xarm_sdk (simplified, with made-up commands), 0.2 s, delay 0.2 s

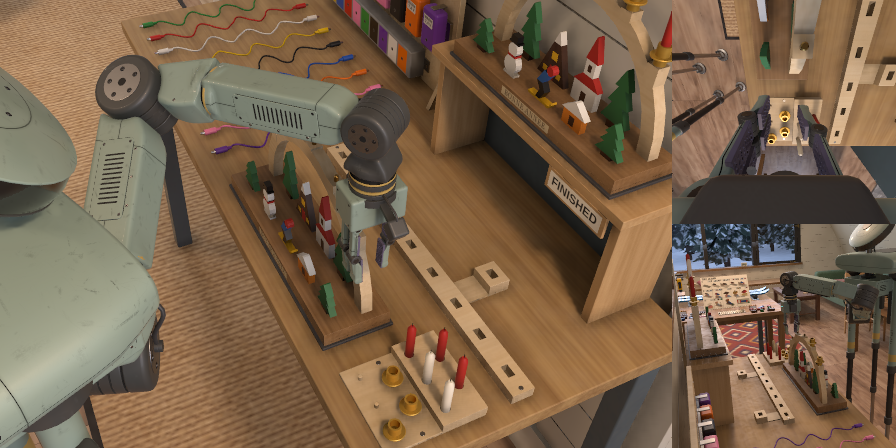R 587 -114 194, 0 1 -100, 92 -38 0, 35. Base. Camera -19 -601 1004, 54 49 -69, 68 -74 1
arm.set_servo_cartesian([587.2, -114.2, 193.8, -180.0, -0.6, 67.6])
arm.set_gripper_position(250)
base.move(0.0, 0.0, 0.0)

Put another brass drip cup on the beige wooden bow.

arm.set_servo_cartesian([537.5, -187.4, 133.3, -179.9, -0.1, 67.6])
base.move(0.1, 0.0, 0.0)
